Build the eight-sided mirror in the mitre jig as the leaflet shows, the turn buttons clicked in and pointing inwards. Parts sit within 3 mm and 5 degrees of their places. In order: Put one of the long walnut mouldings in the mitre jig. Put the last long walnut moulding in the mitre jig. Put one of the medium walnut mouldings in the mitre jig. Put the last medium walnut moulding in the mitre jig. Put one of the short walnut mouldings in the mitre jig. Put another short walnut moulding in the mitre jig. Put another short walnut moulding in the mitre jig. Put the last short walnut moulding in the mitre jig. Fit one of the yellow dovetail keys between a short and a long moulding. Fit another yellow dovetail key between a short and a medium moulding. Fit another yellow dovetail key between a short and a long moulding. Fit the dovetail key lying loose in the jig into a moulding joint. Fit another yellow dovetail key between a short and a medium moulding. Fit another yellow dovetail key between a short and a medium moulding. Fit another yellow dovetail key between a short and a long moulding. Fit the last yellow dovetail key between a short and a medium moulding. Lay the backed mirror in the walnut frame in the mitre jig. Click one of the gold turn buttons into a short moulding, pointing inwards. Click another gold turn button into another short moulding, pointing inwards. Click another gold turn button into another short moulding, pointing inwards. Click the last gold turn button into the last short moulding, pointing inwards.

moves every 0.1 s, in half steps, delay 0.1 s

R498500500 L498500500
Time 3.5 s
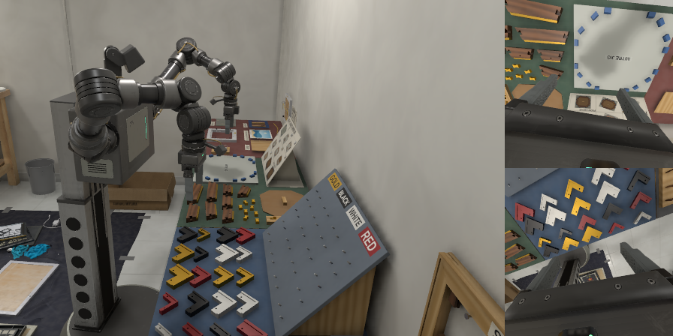C521 R463629527500600500489500401110e407552498 L478643740500600500511500599110e422552762

R498496500
R498490500e502490500 Le508496501
R496480499e502478500 Le511490504
R496472499e502470500 Le513484504
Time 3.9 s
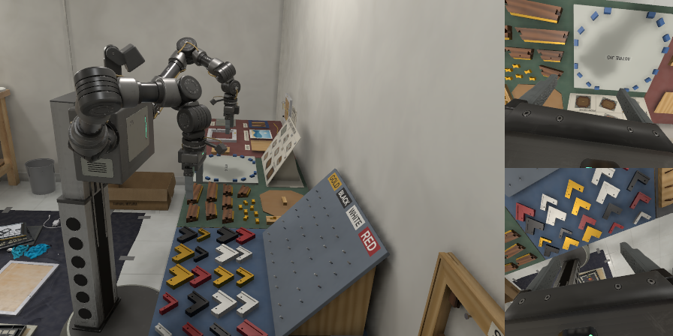C521 R463626527500600500489500401110e407550498 L478643740500600500511500599110e423551762

R498468500e504468501 L496502499e515484505
R498470500e504470501 Le513484504
R498476500e504476501 L498500500e511488504
R496486497e502484500 Le508492501
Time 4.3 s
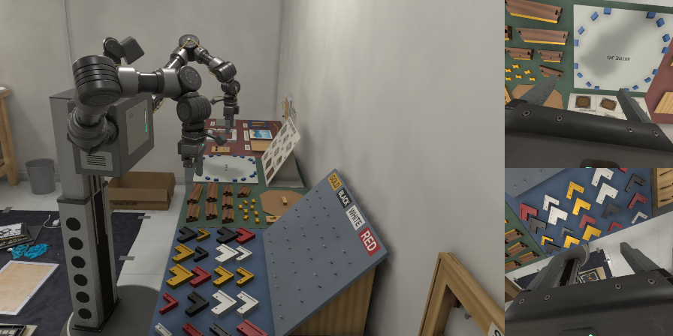C521 R463620527500600500489500401110e407543498 L478643740500600500511500599110e425547764

hold
hold
R498500500
hold
hold
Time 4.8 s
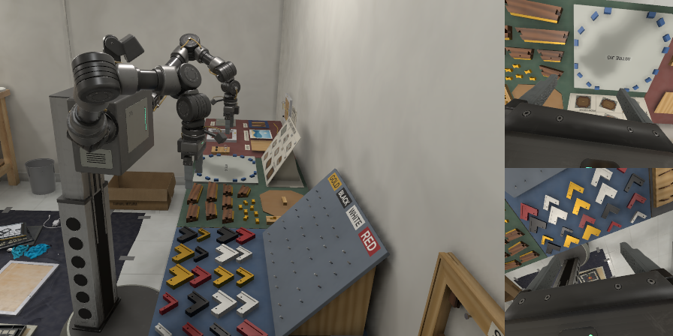C521 R463619527500600500489500401110e407543498 L478643740500600500511500599110e426547764

hold
L496498501
L495498503500498498500
L492498509498496498500
L492496513498496498500
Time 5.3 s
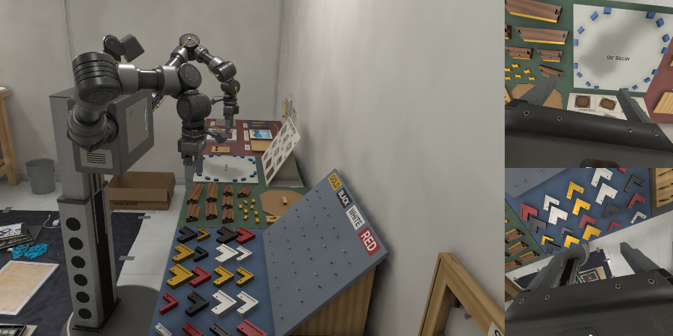C521 R463619527500600500489500401110e407543498 L477643741501600499509501600110e424547765

L489496516496496497500e482500509
L488496520496494497500e478500510
L484496522494492497500e471504517
L482496523495492495500e468508521
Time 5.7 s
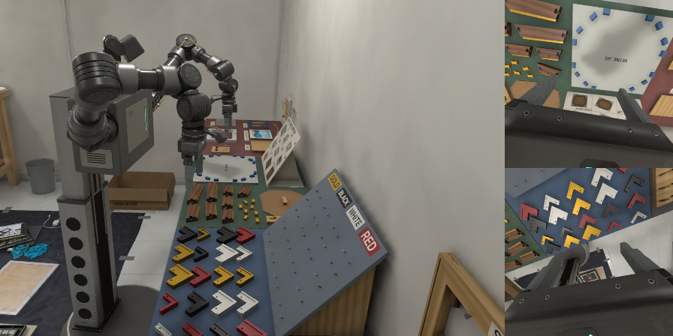C521 R463619527500600500489500401110e407543498 L475642745502600497505503600110e419548768

L482498525495490495500e463512524
L479502527492490497500e463516524
L478504525490490496500e459520526
L476506520489490494500e457524527
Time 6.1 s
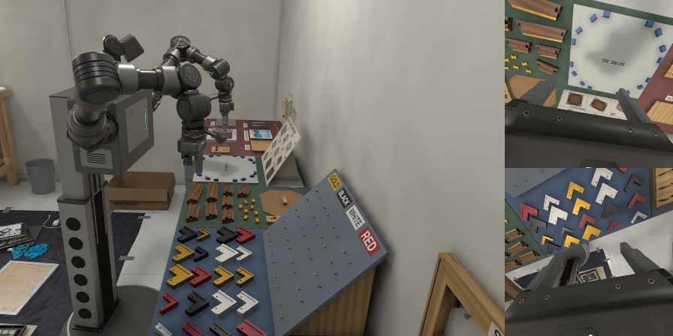C521 R463619527500600500489500401110e407543498 L471642750506599491498509600110e410552774

L475510516489492494500e457528527
L476516512487492496500e461534528
L478520508485492495500
R498500500 L480522501483494495500
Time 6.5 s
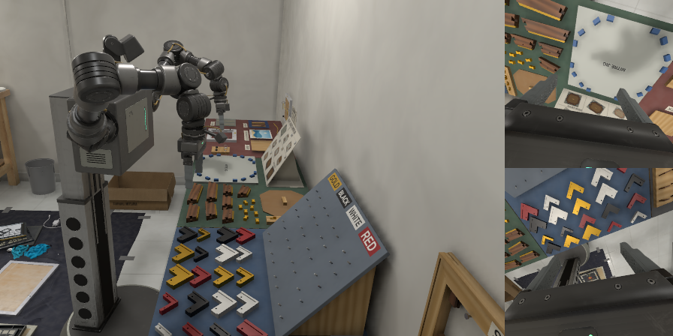C521 R463619527500600500489500401110e407543498 L467646753511598482493519598110e400559780

L483526493483496495500
L487530484481498495500e476558524
L490530474481500495500e480566525
L492532464478502496500e488570522
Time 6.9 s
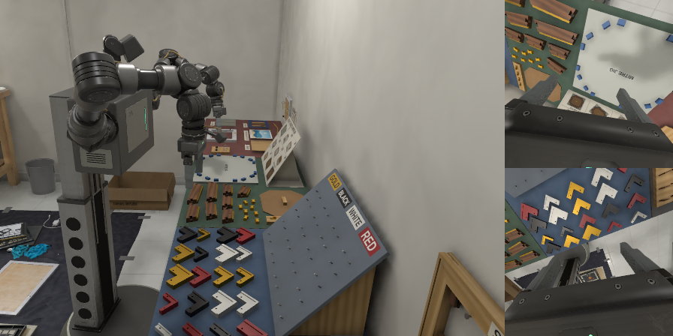C521 R463619527500600500489500401110e407543498 L464652750515594468492533594110e394571785

L497532459478504496500e497568518
L502530450479506494500e504574515
L508526441481510495500e514574513
L512522431481514495500e527570507
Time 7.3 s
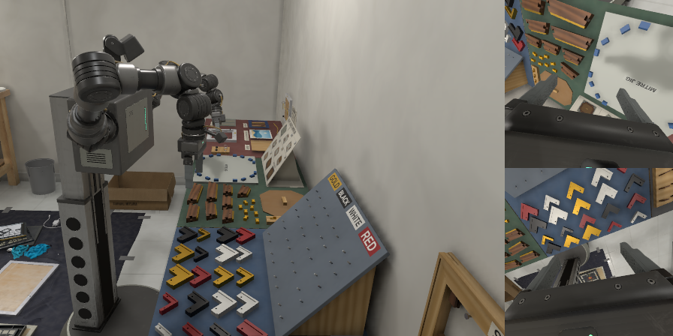C521 R463619527500600500489500401110e407542498 L465658740516587453498548588110e394585788

L513518425481516495500e534562502
L515514421483518493500e541556499
L516508419485520493500
L516502419487522494500
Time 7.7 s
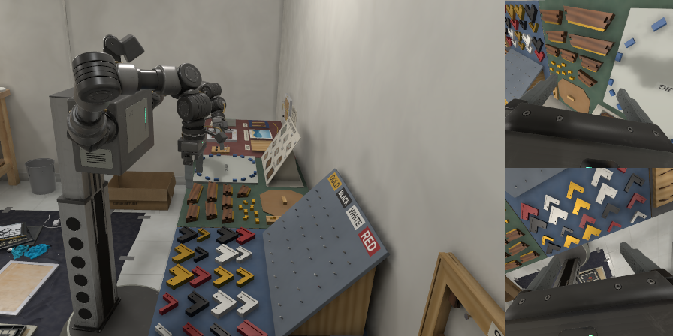C521 R463619527500600500489500401110e407543498 L469661723513580441511558581110e402597788

Re504500501 L513498421491524492500e559532488
L508498428497528491500e560518484
L503498434502532490500e568508483
L495502446508532491500e560502480
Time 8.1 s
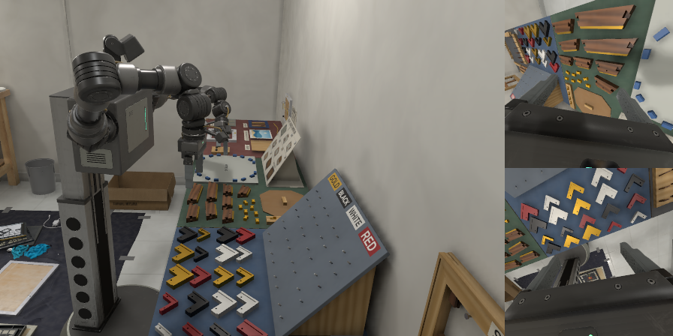C521 R463619527500600500489500401110e407543498 L471661707504578437533559574110e414602785

L490504464512532490500e554492483
L490502476516532489500e552480482
L491498482518532489500e551474476
L490498490520530491500e548470478
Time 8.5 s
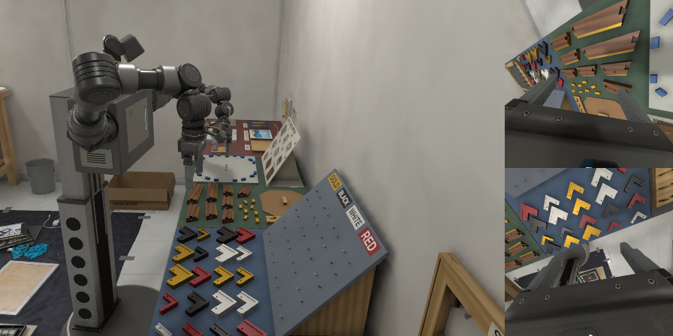C521 R463619527500600500489500401110e407543498 L470662703497584445551548571110e424599781

L492496499520528491500e540460478
L495494505520528489500e536460478
L496492511522526490500e532454481
L497490518522524490500e528452478
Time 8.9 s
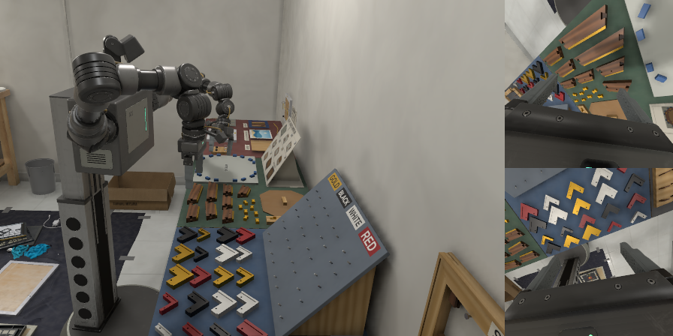C521 R463619527500600500489500401110e407542498 L469661703493591459568534565110e432590777

L498488524524522492500e523452482
L500486526522520492500e517452481
L499486530522518492500e514454480
L499484530521516493500e511456484
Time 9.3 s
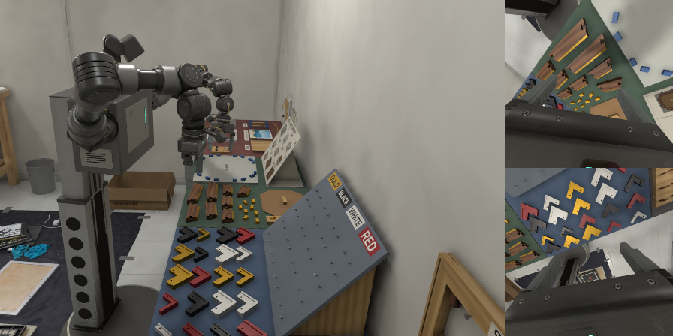C521 R463619527500600500489500401110e407543498 L469658709495597475579519558110e435580774

L499482530519512493500e507456483
L501482531519510493500e505458485
L501482531517510495500e502462486
L499484528515510496500e500466488
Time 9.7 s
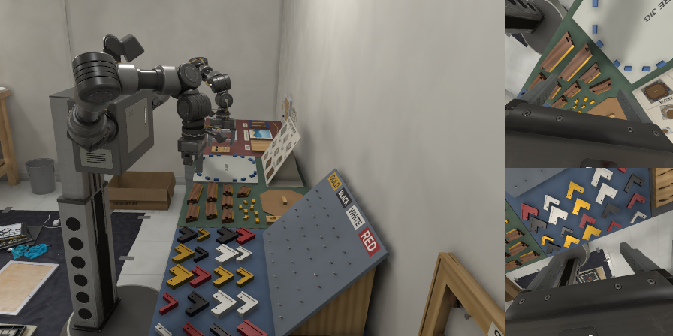C521 R463619527500600500489500401110e407543498 L470654717497599490585507552110e435572771

L500484526513508496500e498470489
L498486522513506496500e499476492
L497488518511504498500e501480492
L498492514506502499500e501484492
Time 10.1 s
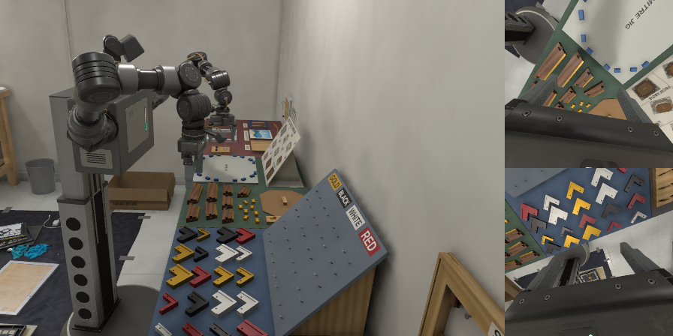C521 R463619527500600500489500401110e407543498 L470651721499600498587502549110e434567770

L499494508504502499500
L499496504
hold
hold
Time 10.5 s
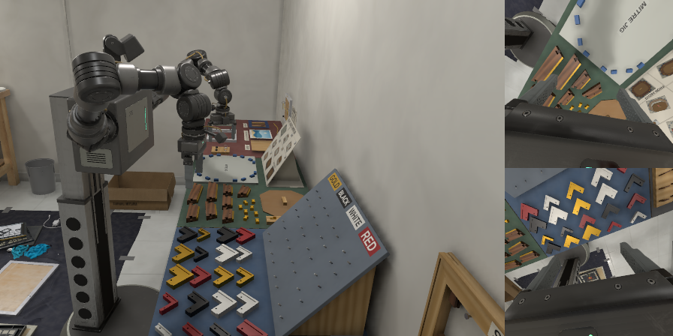C521 R463619527500600500489500401110e407542498 L470651722500600500587500549110e434565769

hold
hold
L496500499
hold
L496500499
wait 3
B499500496
B497500487
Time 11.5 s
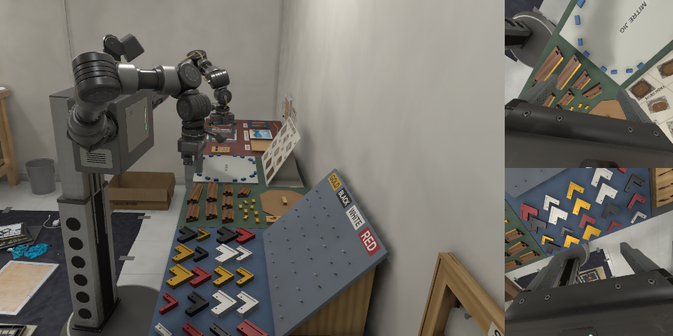C521 R462619527500600500489500401110e407542498 L470651722500600500587500548110e434565769

B495500474
R494500497 L497498495 B493500461
R493500495 B490500450
B488501440
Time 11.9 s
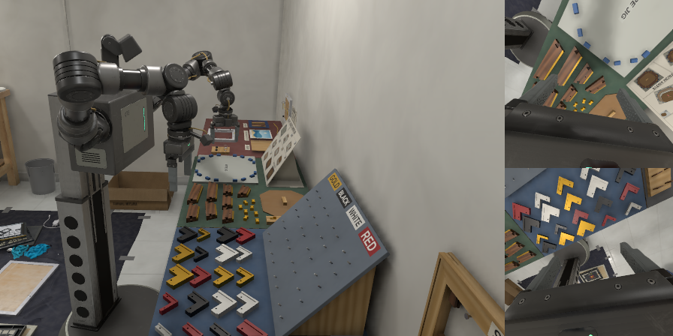C521 R448619517500600500479500402110e390542494 L476651711500600500592501539110e445565761

L496498497 B487501432
R494500499 B486501427
B484501424
B484501422
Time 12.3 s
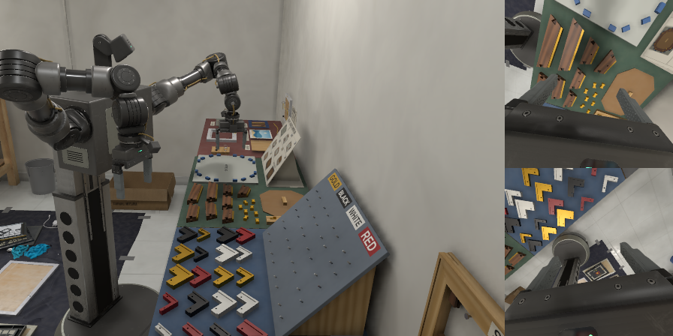C521 R416619502500600500458500409110e354543492 L484651685499600500598501519110e465565742

B485501424
B486501427
B486501433
B487501438
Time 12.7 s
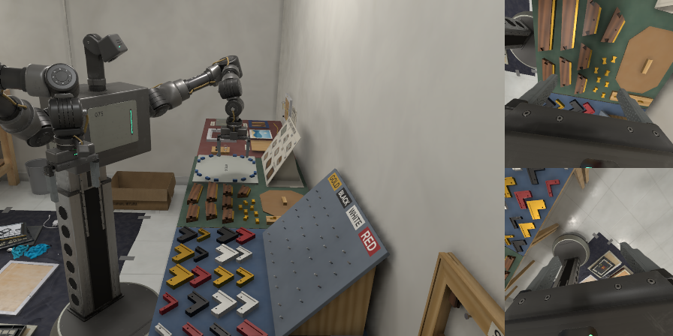C521 R380619495500600500440500420110e318543498 L486651659500600500600500497110e480565718

B490501448
B493500462
R502500502 L500500502 B495500475
L502502502 B497500486
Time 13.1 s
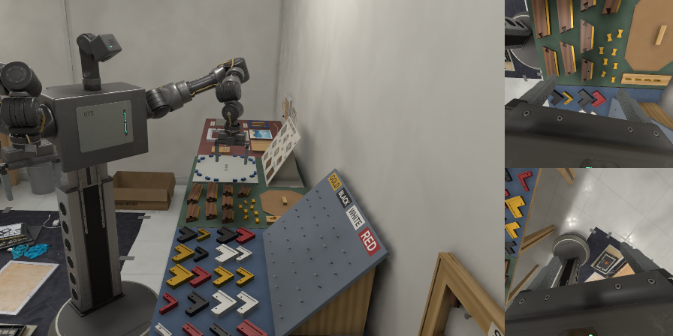C521 R359619494500600500430500428110e298543505 L485650644500600500599500485110e486565703

R504500503 L501502504 B496500501
B489500521
R500498502 L497500506 B479499541
R497496508 L494498511 B471499555
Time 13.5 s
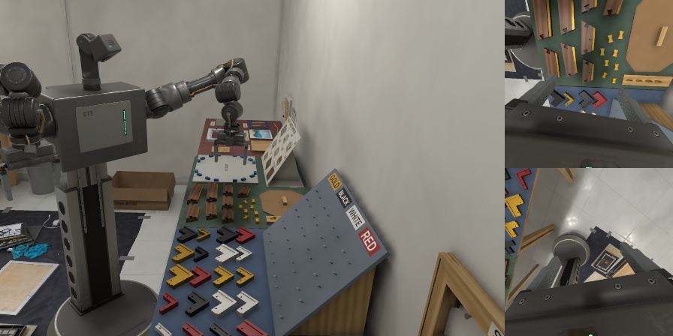C521 R365620497500600501434500425110e302543506 L482651654499600501599501490110e479565714

R496494513 B469498559
B470499557
B476499545
B486500525
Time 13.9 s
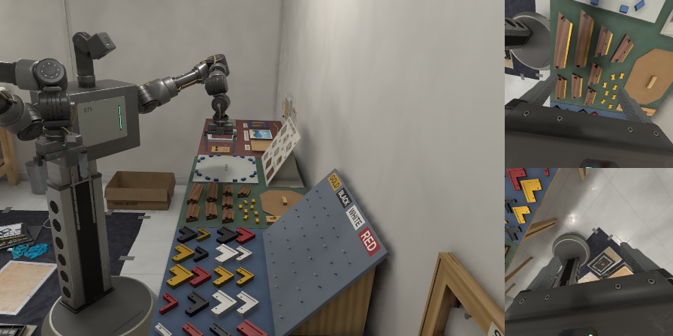C521 R377618513500600499447499415110e315542509 L468651686500600499600500506110e457566743

hold
R497504491 L501500492
R498502498
hold
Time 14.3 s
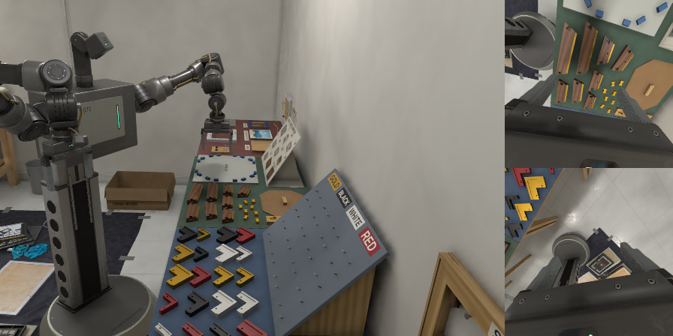C521 R378620512500600500448500415110e316543510 L467651686500600500600500507110e454565745

hold
hold
hold
hold
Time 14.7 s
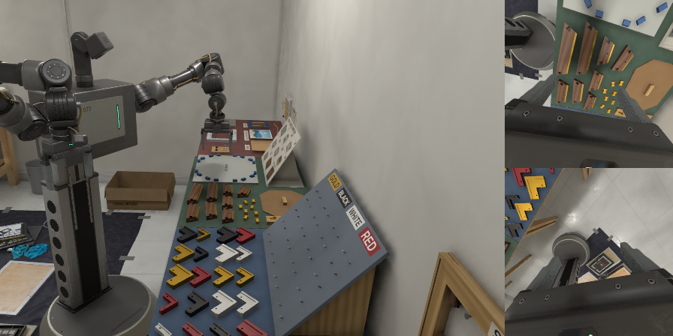C521 R378619513500600500448500415110e315543510 L466650687500600500600500507110e454565745

hold
hold
L495508503500500500460
L495518505500500500460
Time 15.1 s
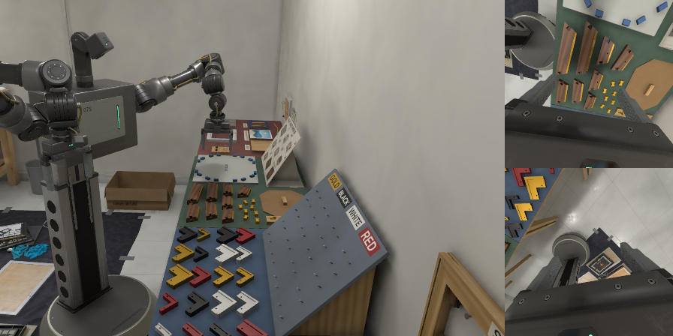C521 R378619513500600500448500415110e315543510 L466652687500600500600500507110e455566745

L492542509500500500460
L490564512500502500460
L485592518500502500463
L482612521e519576507
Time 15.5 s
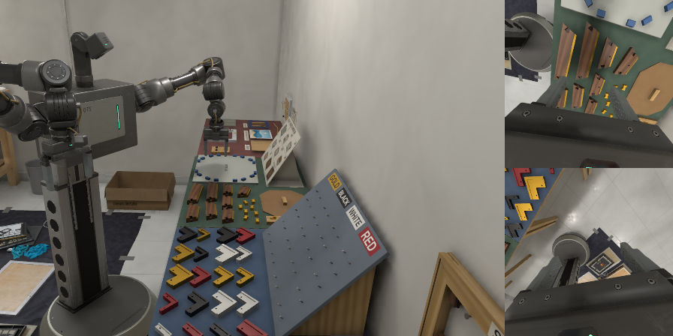C521 R378619512500600500448500415110e315543510 L465664689499600500600501506064e457573745

L482622521e519594509
L485620518498502500500e513592506
L489608514e510580500
L492588509e506568499
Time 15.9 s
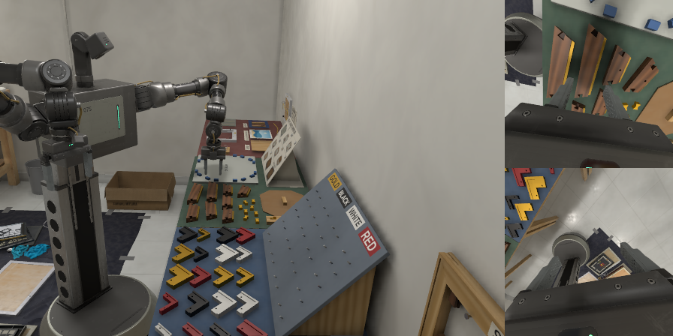C521 R378619513500600500448500415110e315542509 L462689693499600500600501505056e460591747

L495562505e505548497
L498540502
L500516500
hold
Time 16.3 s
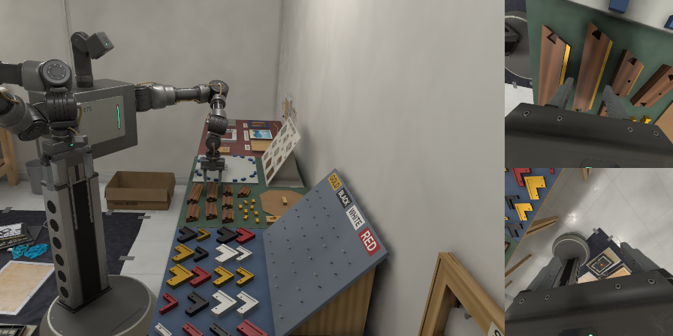C521 R378619512500600500448500415110e315543510 L461698693499600500600501505056e461598746

hold
hold
L498510500
L498522500
L498536500
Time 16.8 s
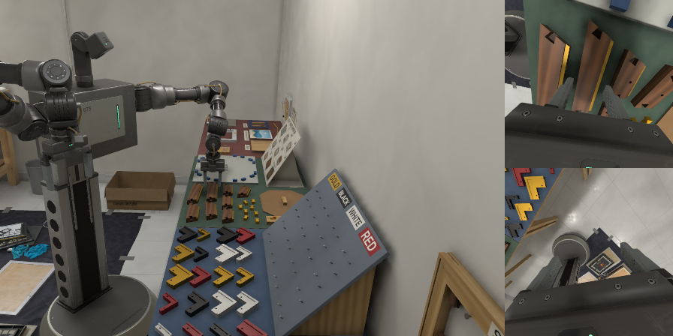C521 R378619512500600500448500415110e315543510 L461701693499600500600501505056e461600746

L498542500
L498536502
L500524502
L498512500
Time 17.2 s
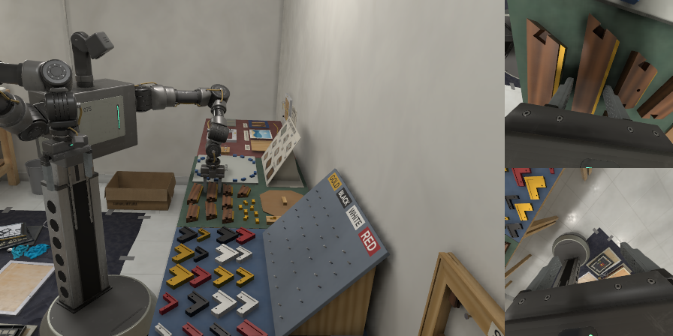C521 R378619512500600500448500415110e315543510 L461708693499600500600501505056e462603744

L498504500
hold
hold
L498500502500500498484
hold
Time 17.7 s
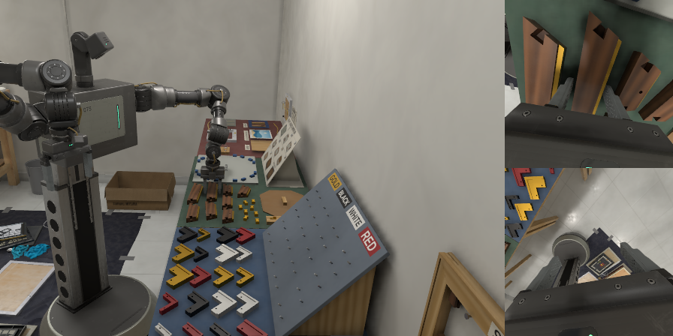C521 R378619512500600500448500415110e315543510 L461708693500600500600500505056e462604744

hold
hold
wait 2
L500496500500500500492
L500490500
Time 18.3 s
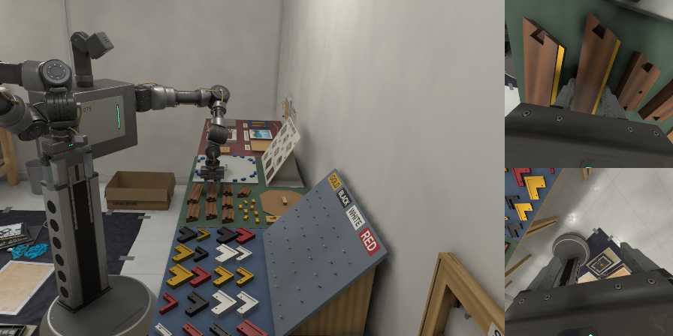C521 R378619512500600500448500415110e315543510 L461708693500600500600500505046e462604744

L498480500
L498468502
L496456513
L490450535
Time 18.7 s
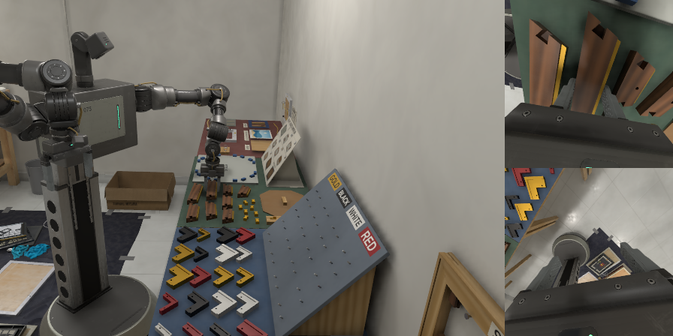C521 R378619512500600500448500415110e315543510 L461703693500600500600500505046e460601746

L483456566
L475472597
L470488617
L469496623
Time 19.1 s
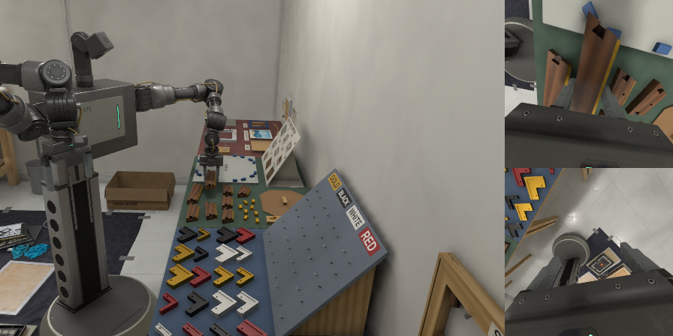C521 R378619512500600500448500415110e315543510 L458695709500600500600500505046e445600766

L469500623
L469500621502502500500
L467500620e386504564
L469500621e390488552
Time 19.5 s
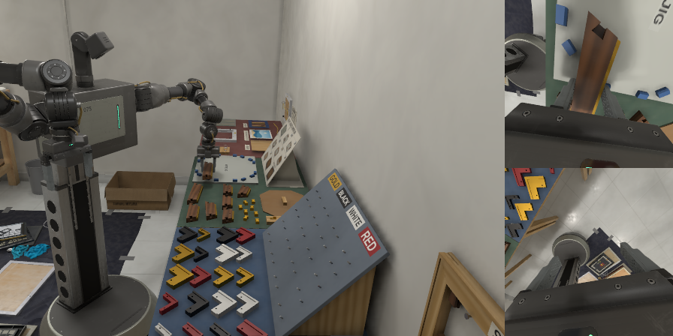C521 R378619513500600500448500415110e315543510 L451695734500600499600500504046e419603784

L469500623e400476540
L472502619e408476529
L473508611e423484523
L476516591e445494515
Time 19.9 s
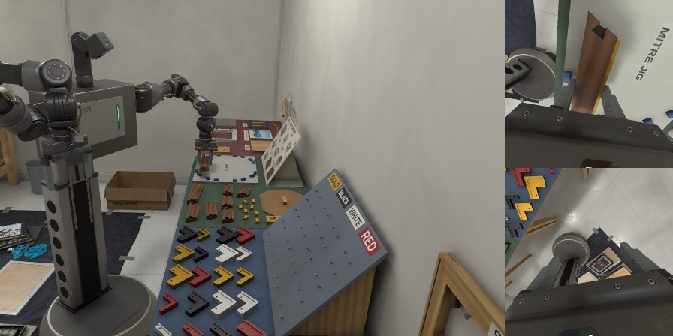C521 R378619513500600500448500415110e315543510 L445696759499600500600501504046e398599790

L483522564
L492526533
L496520511
L497510504
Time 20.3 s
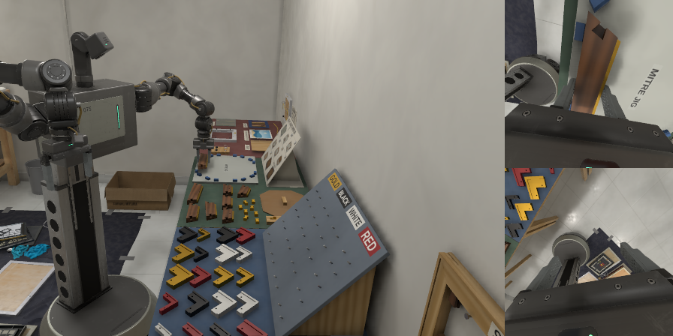C521 R378619513500600500448500415110e315543510 L442700771500600500600500504046e394599791

hold
hold
hold
L498502500
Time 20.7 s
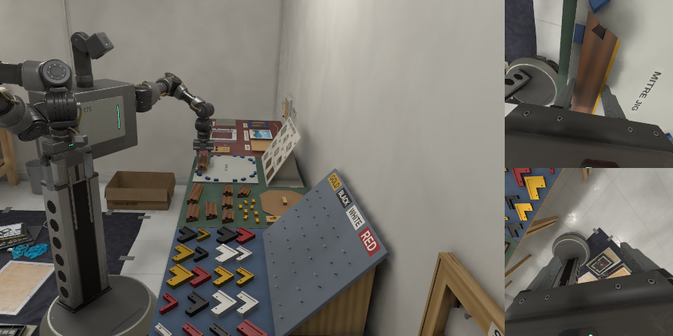C521 R378619512500600500448500415110e315543510 L442701771500600500600500504046e394599791

L498504500
L498508500
L498508500
L498508500
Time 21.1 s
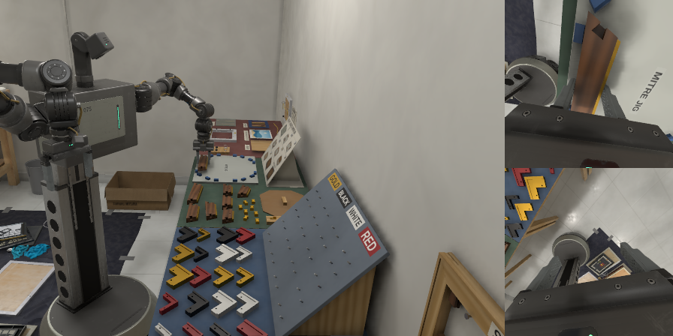C521 R378619512500600500448500415110e315543510 L442702771499600500600501504046e395599791

L500508500
L500510500
L498510500
L498510500
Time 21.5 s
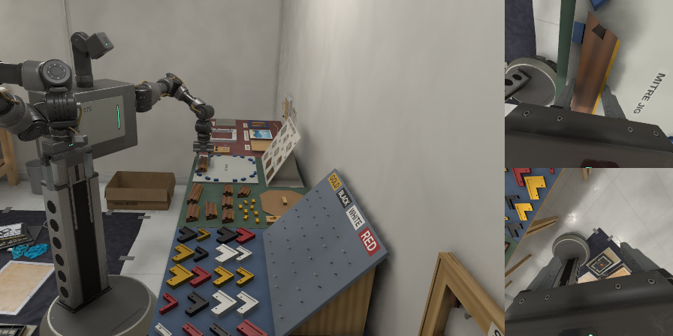C521 R378619512500600500448500415110e315543510 L442704771500600500600500504046e396600791

L498508500
hold
L498502502
L498502502
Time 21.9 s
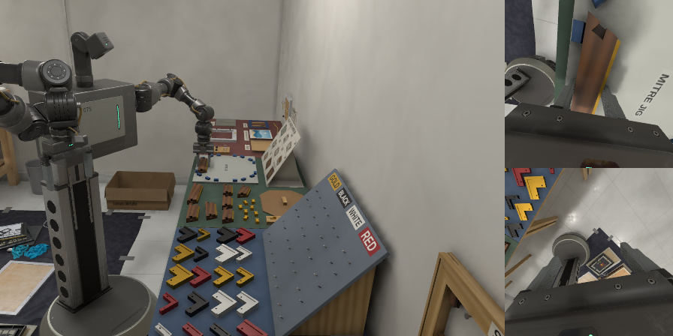C521 R378619512500600500448500415110e315543510 L442705771500600500600500504046e396600791

hold
hold
L498502502500500500510
hold
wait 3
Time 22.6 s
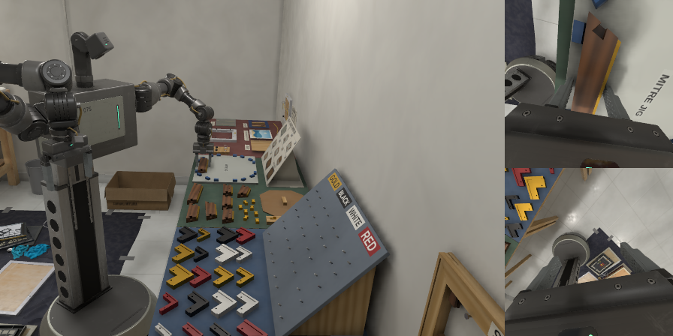C521 R378619513500600500448500415110e315543510 L442706771500600500600500504056e396600791

hold
L498496500
L498490500
L498480502500502500500
L498468500e489496502
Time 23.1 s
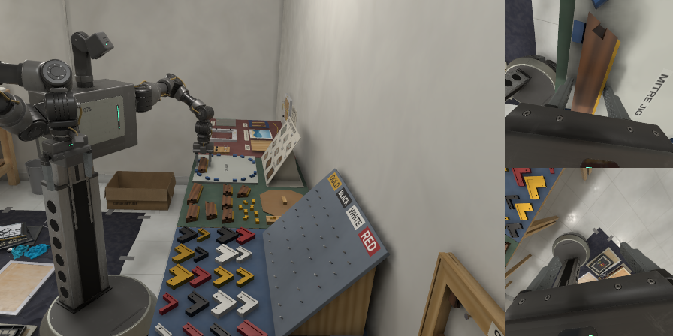C521 R378619512500600500448500415110e315543510 L442704771500600500600500504056e395599791

L499462484500518500500e493496503
L499464457500546500500
L499476433500574500500
L498488416500592500500
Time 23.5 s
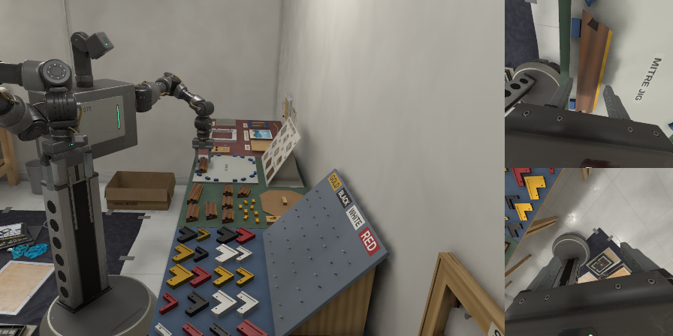C521 R378619513500600500448500415110e316543510 L442697765500600500598500482056e396597791

L497496408500600500500e559504488
L500498407500602500500e570512481
L500500407500602500500e579514477
L497500408500602500500
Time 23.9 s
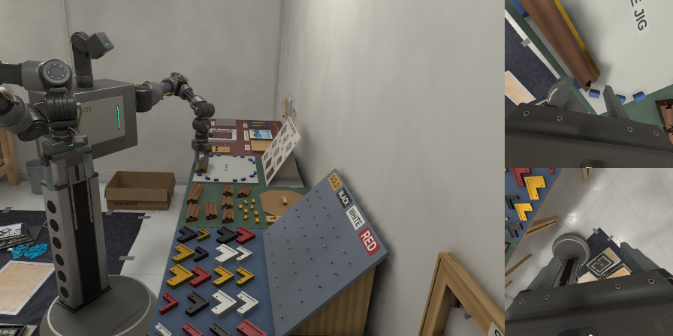C521 R378619512500600500448500415110e315543510 L442695746500600500561500421056e410599787

L497500408500600500500
L498500406500602502500
L498500406500600502500
L498502406498602500500
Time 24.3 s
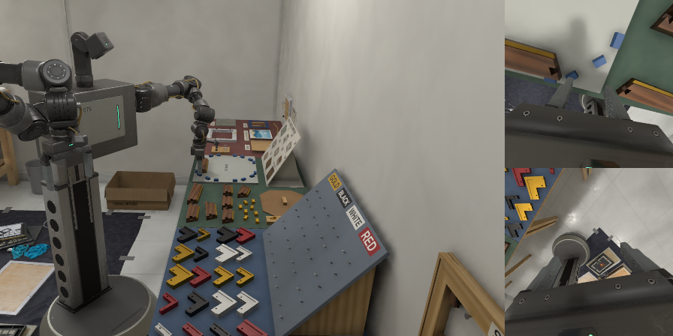C521 R378619512500600500448500415110e315543510 L442695726500600501491501400056e431601777

L497502408498600500500
L499500409500600500500e600514411
L499500409500600500500
L499500409500600500500
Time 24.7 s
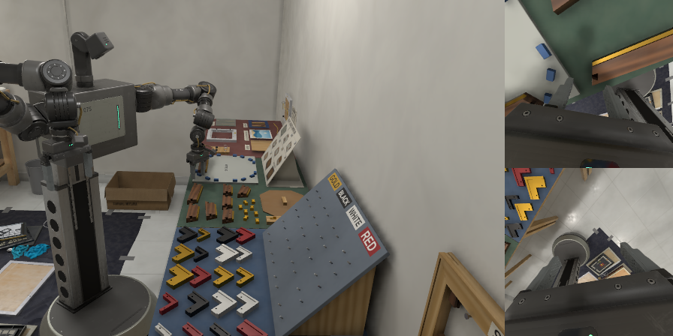C521 R378619513500600500448500415110e315542510 L442696706500600500426501433056e451605759

L496504414500592502500e577502395
L498506427500580500500e563494405
L499508447500560500500e541496424
L495514467498538500500e522500451
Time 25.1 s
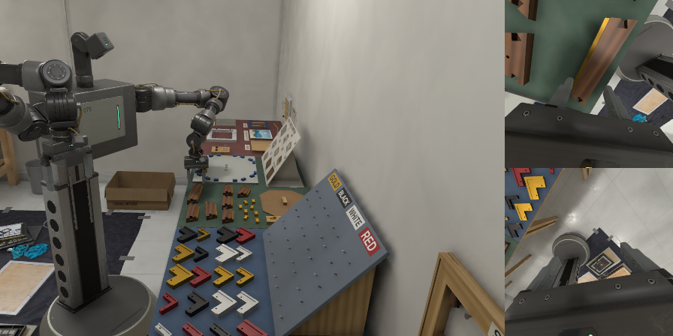C521 R378619512500600500448500415110e315542510 L442696689500600501400500491056e464605739

L498514486498518500500e510500477
hold
hold
hold
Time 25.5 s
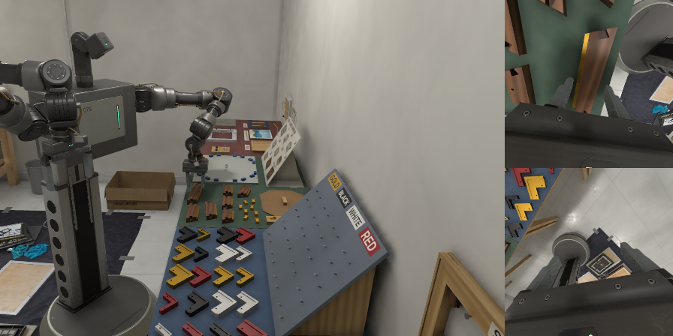C521 R378619513500600500448500415110e315543510 L442699686500600500400500504056e465605736

hold
L498510500
L500522502
L500536502
